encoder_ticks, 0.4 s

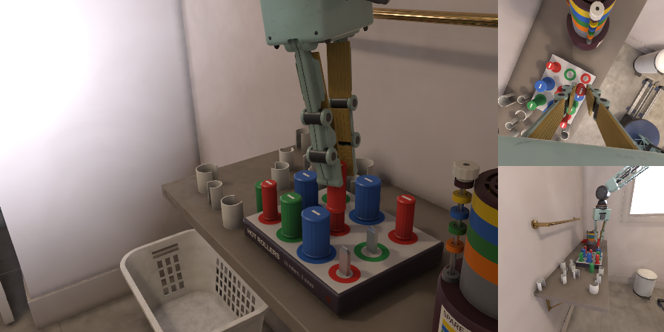R joints 17 55 64 -6 57 57, 993 -335 196, 5 -11 -99, -94 -33 -1, 26. Torso joints 154. Camera 635 -748 439, 44 80 -41, 86 -51 -7
2246,2673,2775,1975,2692,2691,26,154

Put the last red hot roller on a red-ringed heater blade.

2261,2696,2778,1956,2672,2772,0,154
